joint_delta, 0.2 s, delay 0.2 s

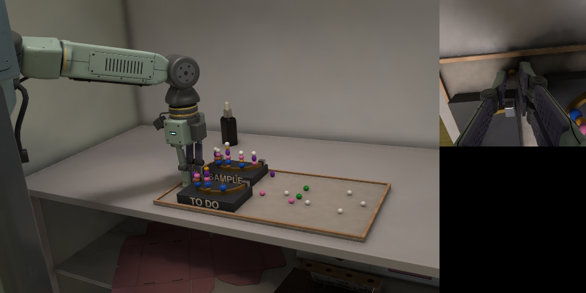R joints -40 104 105 90 75 76 -118, 785 -33 26, 0 0 -100, 95 -31 0, 16. Torso joints 483. Base. Camera -147 -409 431, 90 29 -32, 28 -96 -8

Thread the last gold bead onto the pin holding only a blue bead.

R499499501500501499500492 B500500500
